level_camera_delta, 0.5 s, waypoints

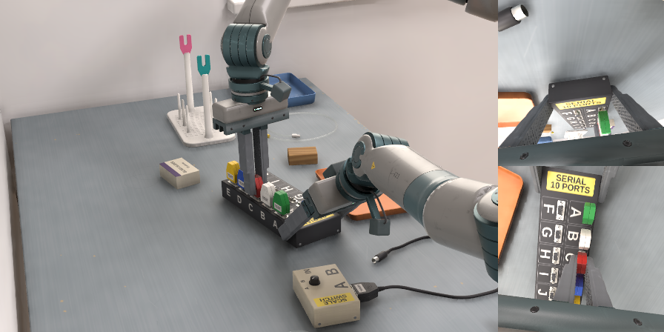R -19 643 1352, 2 100 -3, -85 0 -52, 14. L 75 678 1267, -37 71 60, -85 0 -53, 96. Camera 1505, -2 41 91, 100 5 0

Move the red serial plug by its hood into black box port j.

R498494500496500498486 L500509500499500498490
